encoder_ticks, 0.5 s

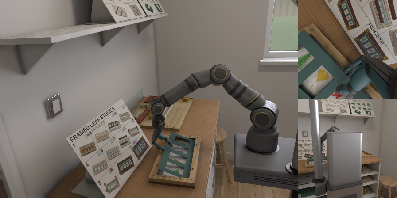R joints 14 44 37 83 -28 64 25, 487 108 56, -62 -4 -78, 78 5 -62, 24, tips 11 7 104, 18 44 105, 4 45 103. Torso joints 558. Base. Camera 204 1066 702, 32 -88 -36, -95 -31 -7
2206,2551,2470,2993,1734,2771,2331,24,11,7,104,18,44,105,4,45,103,558,0,0,2048

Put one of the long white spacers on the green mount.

2244,2439,2472,3188,1655,2523,2427,25,10,7,104,18,44,105,4,45,103,558,0,0,2048
